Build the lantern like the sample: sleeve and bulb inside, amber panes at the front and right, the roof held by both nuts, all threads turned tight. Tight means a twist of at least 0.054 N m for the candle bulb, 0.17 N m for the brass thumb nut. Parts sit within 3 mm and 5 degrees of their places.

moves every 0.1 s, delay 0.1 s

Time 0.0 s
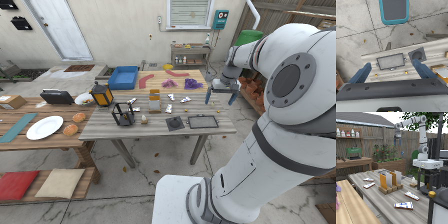C546 R566599362499600500400499506110e545516274

hold
B503500501
B509500505
B518500511
B527501519
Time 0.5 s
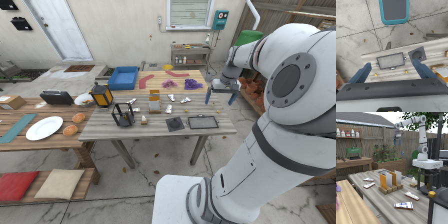C546 R566599362499600501400499506110e545516275

B535501527
B541501532
B546502536
R499500501 B549502539
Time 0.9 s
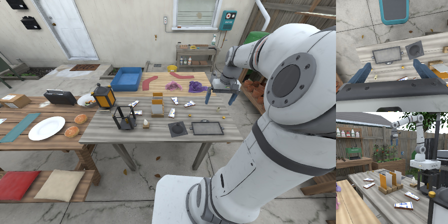C546 R566599362499600501400499506110e545516272

B550502540
B548503539
B544504536
B538504531
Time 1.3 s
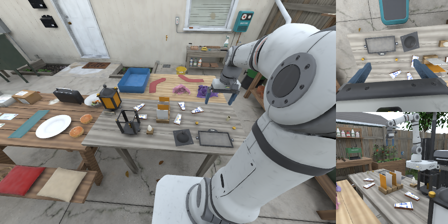C546 R566599362499600500400499506110e545516274

B531505522
B523505512
R501500499 B513506502
hold
